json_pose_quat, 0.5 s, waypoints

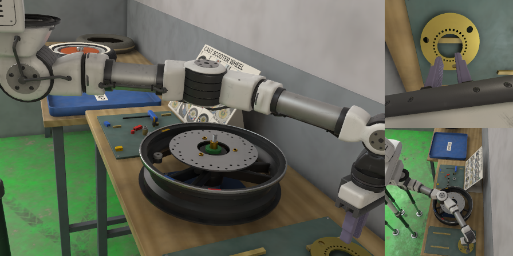R 814 -389 74, -1 0 -100, -97 -24 0, 23. Base. Camera 249 -801 541, 38 83 -40, 92 -38 8
{"arm": {"position": [0.814, -0.389, 0.074], "rotation": [0.000, 0.788, -0.615, -0.003], "gripper": 0.023}, "base": [0.000, 0.000, 0.000]}

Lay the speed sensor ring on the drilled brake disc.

{"arm": {"position": [0.814, -0.390, 0.057], "rotation": [0.000, 0.789, -0.615, 0.000]}}
